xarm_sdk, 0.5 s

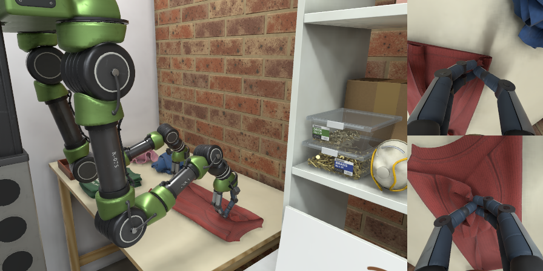R 503 -182 36, -1 0 -100, -98 18 1, 0, tips 0 -6 145, 12 5 146, -12 5 147. L 565 172 29, 0 0 -100, 99 15 0, 0, tips 0 5 146, 12 -5 146, -12 -5 146. Base. Camera -162 -878 587, 61 75 -27, 77 -63 0
right.set_servo_cartesian([502.7, -181.6, 36.0, 179.6, 0.1, -100.1])
right.set_gripper_position(0)
right.move_thumb(0.0, -5.7, 145.3)
right.move_index(11.5, 4.6, 146.4)
right.move_middle(-11.5, 5.3, 146.5)
left.set_servo_cartesian([564.5, 171.9, 29.4, 179.8, 0.1, 98.6])
left.set_gripper_position(0)
left.move_thumb(0.0, 5.1, 145.9)
left.move_index(11.5, -5.3, 146.3)
left.move_middle(-11.5, -4.6, 146.2)
base.move(0.0, 0.0, 0.0)

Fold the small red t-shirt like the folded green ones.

right.set_servo_cartesian([481.6, -179.5, 35.4, 180.0, 0.0, -100.1])
right.move_thumb(0.0, 25.3, 124.4)
right.move_index(11.5, -19.6, 132.0)
right.move_middle(-11.5, -20.3, 132.0)
left.set_servo_cartesian([560.3, 173.2, 28.5, 179.8, 0.1, 98.6])
left.move_thumb(0.0, -26.9, 123.9)
left.move_index(11.5, 19.4, 132.3)
left.move_middle(-11.5, 19.6, 132.0)
base.move(-0.1, 0.2, 0.0)
